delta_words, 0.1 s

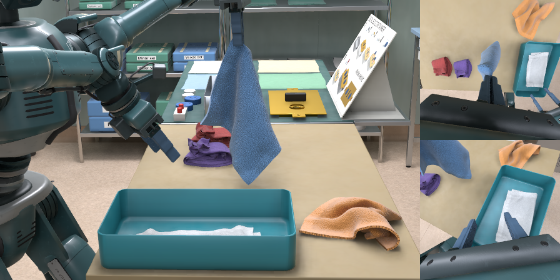R -98 399 1148, 49 82 29, 52 -2 -85, 61. L 56 236 1391, 5 100 -1, -23 0 -97, 4. Base. Camera 576, -1 32 95, 100 3 0

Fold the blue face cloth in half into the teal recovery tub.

L right 0 tipaway 0 close 3 B500500500
